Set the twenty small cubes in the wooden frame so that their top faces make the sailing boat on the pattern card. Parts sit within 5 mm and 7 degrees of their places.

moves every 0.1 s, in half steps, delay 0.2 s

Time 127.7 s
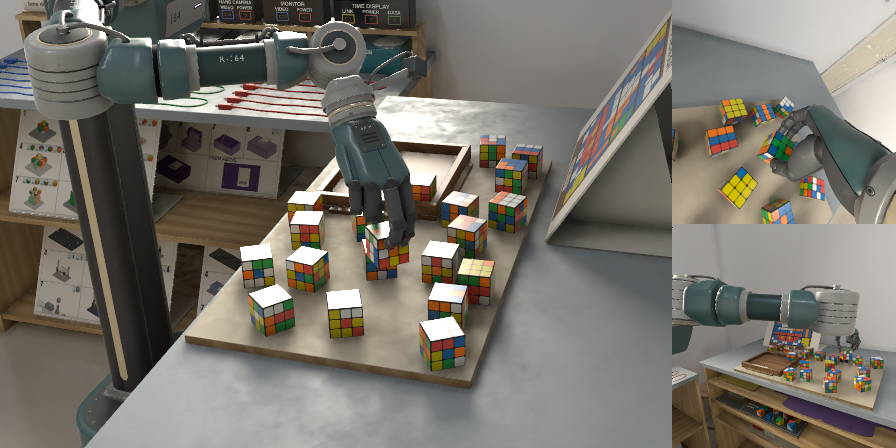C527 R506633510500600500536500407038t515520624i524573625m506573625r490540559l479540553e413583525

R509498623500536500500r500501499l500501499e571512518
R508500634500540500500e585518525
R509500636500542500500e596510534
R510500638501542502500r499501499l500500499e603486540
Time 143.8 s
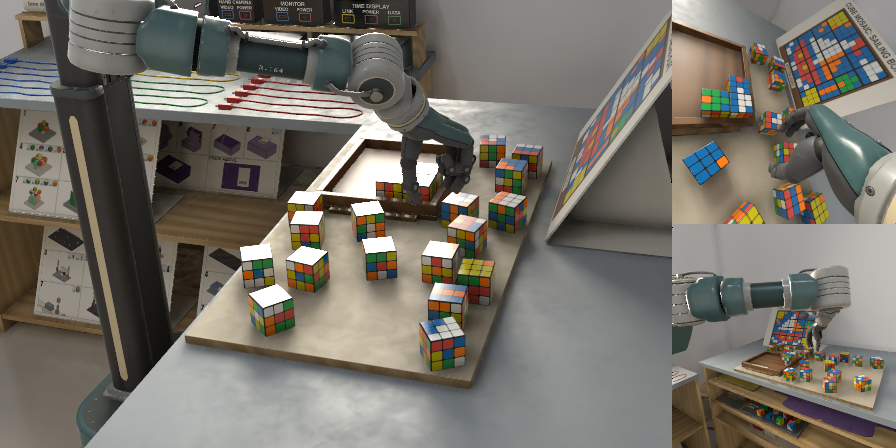C527 R524638541500600500586500551051t515514624i524580625m506580625r490540566l479539560e426572527

R495498382497562499500e493492498
R496500384497560499500e503492501
R496504394497556499500
R497508409498548501500
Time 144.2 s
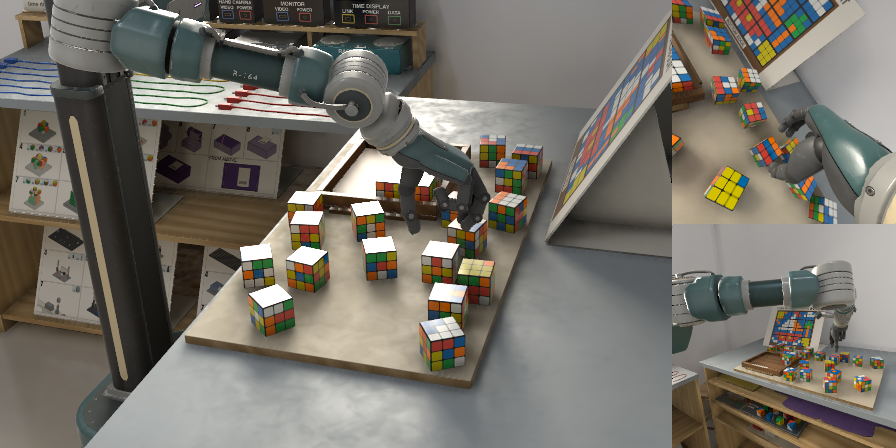C527 R523638517500600501599500511051t515514624i524580625m506580625r490540566l479539560e422570526

R498508432498538501500
R499506451498526501500
R498502473497514499500
R498500490497506499500
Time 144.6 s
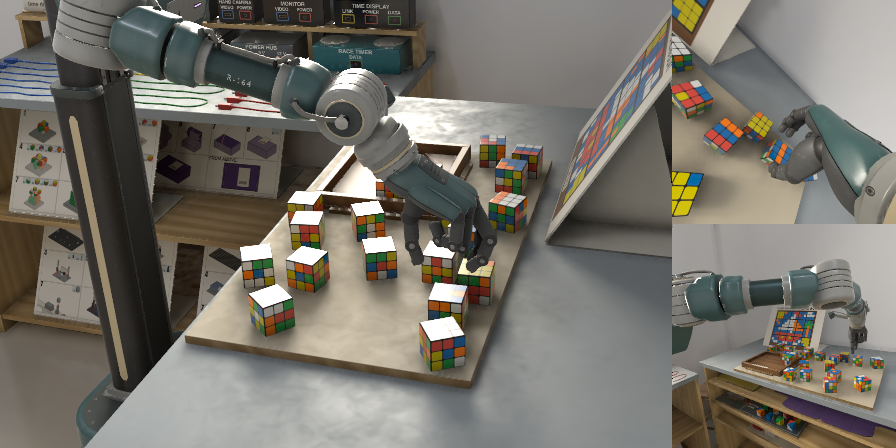C527 R523640497500600501597500476051t515514624i524580625m506580625r490540566l479539560e424569527

hold
R499498503500502500500
hold
hold
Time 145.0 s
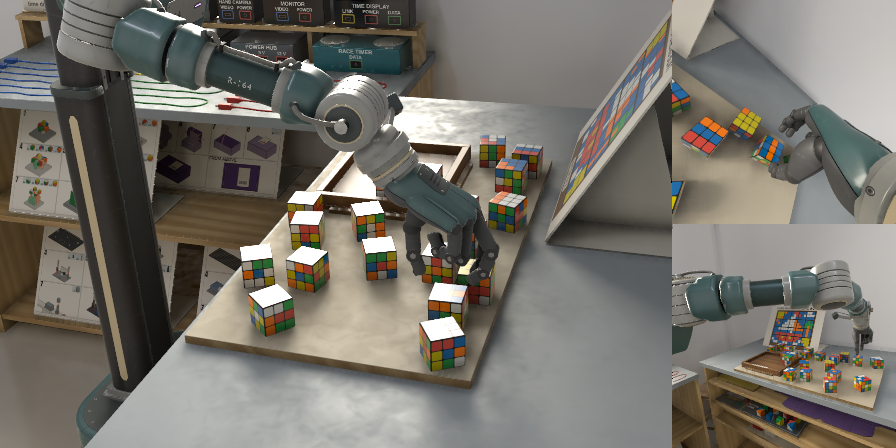C527 R523640493500600500595500470051t515514624i524580625m506580625r490540566l479539560e425570527

hold
R498512505
R498526507
R498536505
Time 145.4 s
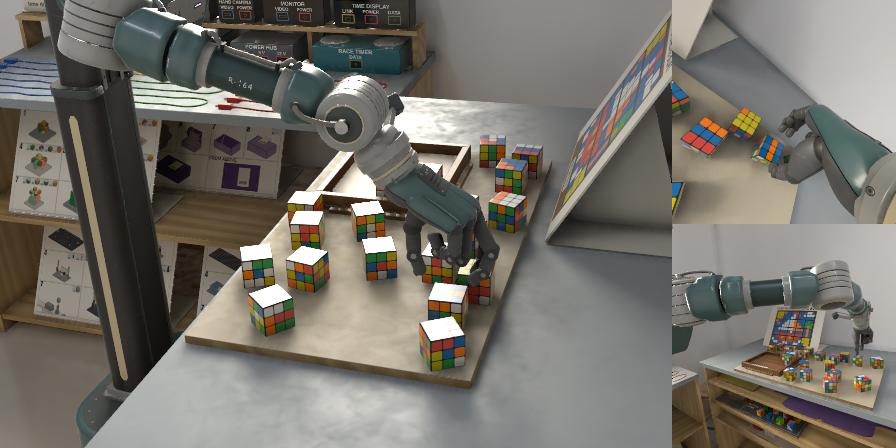C527 R523640493500600500595500469051t515514624i524580625m506580625r490540566l479539560e425570527

R500532504
R499524503
R498514505t500503500i500497500m500497500
R497506503t500505500i500495500m500495500
